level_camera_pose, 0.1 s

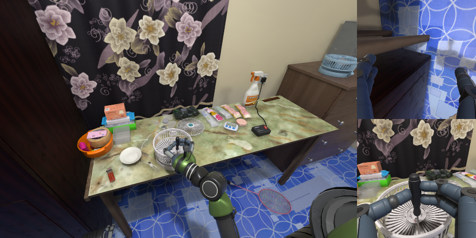R -5 473 464, -22 2 98, 98 0 22, 10, tips 0 -14 128, 12 13 130, -12 12 129. L -318 915 215, -14 87 48, 23 50 -83, 126, tips 0 75 145, 12 -74 147, -12 -74 147. Camera 1354, 0 61 80, 100 0 0
R499618366478502598598500522010t500500500i500500500m500500500 L421729304486587548523550417126t500500500i500500500m500500500

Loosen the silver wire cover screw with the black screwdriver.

R499617365504500600600499496000t500513492i500488493m500489494
